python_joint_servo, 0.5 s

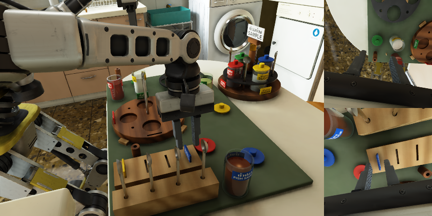R joints 116 38 -125 86 -75 78 119, 512 -262 75, 3 -13 -99, -98 -19 0, 28. L joints 124 49 -96 106 -63 102 -121, 385 202 234, 0 0 -100, 0 -100 0, 52. Torso joints 263. Base. Camera 464 -627 400, -1 85 -53, 100 -5 -8
right.servo_j([2.019, 0.667, -2.181, 1.495, -1.307, 1.356, 2.074])
right.gripper.move(0.028)
left.servo_j([2.166, 0.851, -1.684, 1.856, -1.097, 1.781, -2.107])
left.gripper.move(0.052)
torso.move(0.263)
base.move(0.000, 0.000, 0.000)

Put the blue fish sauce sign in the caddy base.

right.servo_j([1.991, 0.663, -2.194, 1.500, -1.332, 1.324, 2.095])
left.servo_j([2.166, 0.849, -1.685, 1.854, -1.098, 1.781, -2.108])
